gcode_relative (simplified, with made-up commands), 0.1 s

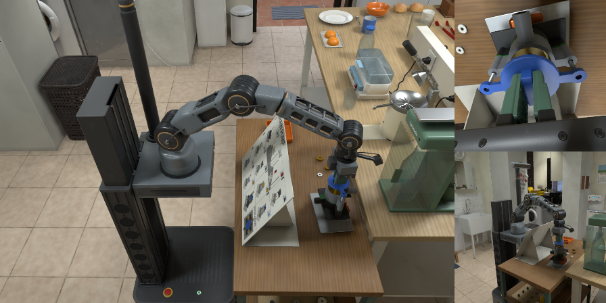R 619 -156 1065, 1 0 -100, 7 -100 0, 11. Base. Camera 301 -969 1964, -4 72 -69, 100 2 -4

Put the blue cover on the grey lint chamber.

G91 G1 X0.1 Y0.0 Z-1.9 A0.0 B0.0 C0.0 S0.1
